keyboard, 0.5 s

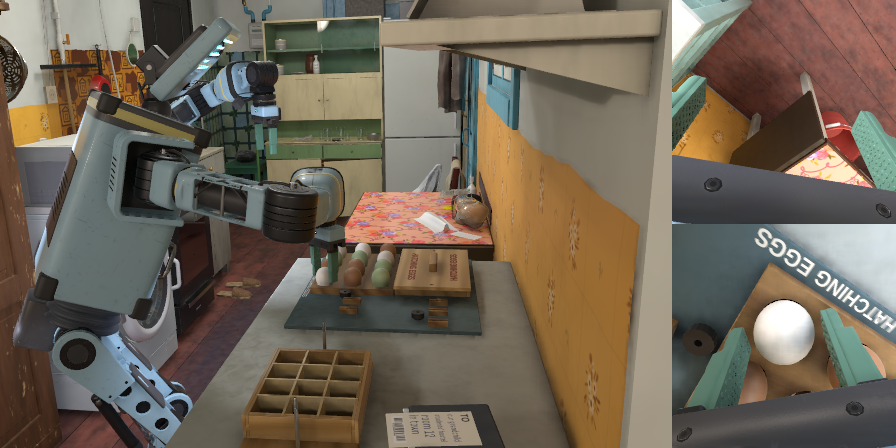R -43 491 1415, 1 100 0, -60 1 80, 54. L -209 245 1830, 0 100 0, -42 0 91, 110. Base. Camera 540, -1 25 97, 100 3 0

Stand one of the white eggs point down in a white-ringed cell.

R> f1 x15
